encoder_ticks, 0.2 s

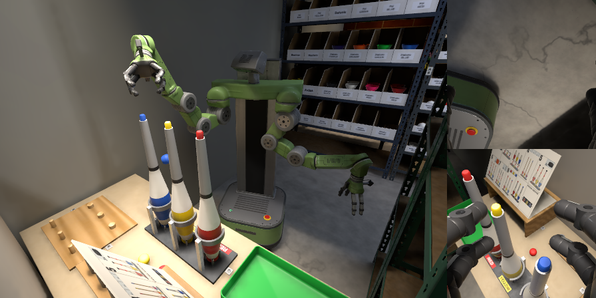R joints 20 84 54 15 90 -123 112, 663 -218 1204, 75 49 -44, 55 -84 -1, 58, tips 18 -37 146, 18 37 146, -18 35 146, -18 -36 146. L joints 74 -30 85 51 130 135 -105, 187 561 513, 0 0 -100, 95 33 0, 126, tips 18 74 147, 18 -74 147, -18 -74 147, -18 74 147. Torso joints 339. Base. Camera 1274 258 1341, -84 -31 -45, -32 95 -5
2280,3008,2666,2217,3072,647,3319,58,18,-37,146,18,37,146,-18,35,146,-18,-36,146,2888,1710,3020,2623,3525,3585,851,126,18,74,147,18,-74,147,-18,-74,147,-18,74,147,339,0,0,2048

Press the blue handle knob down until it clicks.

2274,3017,2660,2217,3063,652,3320,58,19,-37,146,18,37,146,-18,37,147,-18,-37,146,2889,1710,3020,2623,3525,3586,851,126,18,74,147,18,-74,147,-18,-74,147,-18,74,147,339,0,0,2048
